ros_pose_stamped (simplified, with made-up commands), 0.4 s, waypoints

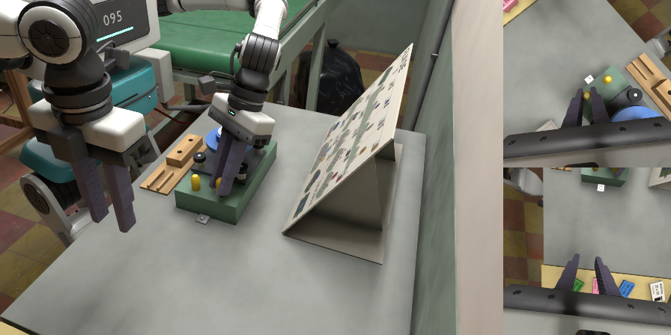R 469 -321 188, 0 0 -100, 99 17 0, 35. L 473 -83 79, -11 -33 -94, -95 33 0, 17. Base. Camera 836 -555 577, -42 68 -61, 84 54 2
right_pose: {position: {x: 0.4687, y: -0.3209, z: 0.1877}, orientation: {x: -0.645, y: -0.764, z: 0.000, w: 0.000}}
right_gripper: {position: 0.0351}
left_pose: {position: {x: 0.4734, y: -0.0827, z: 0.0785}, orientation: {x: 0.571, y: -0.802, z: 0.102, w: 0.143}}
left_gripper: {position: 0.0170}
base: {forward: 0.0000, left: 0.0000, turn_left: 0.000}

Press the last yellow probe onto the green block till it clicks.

right_pose: {position: {x: 0.4687, y: -0.3208, z: 0.1875}, orientation: {x: -0.645, y: -0.764, z: 0.000, w: 0.001}}
left_pose: {position: {x: 0.4735, y: -0.0824, z: 0.0657}, orientation: {x: 0.571, y: -0.802, z: 0.100, w: 0.143}}
left_gripper: {position: 0.0000}
base: {forward: -0.0001, left: 0.0000, turn_left: 0.000}
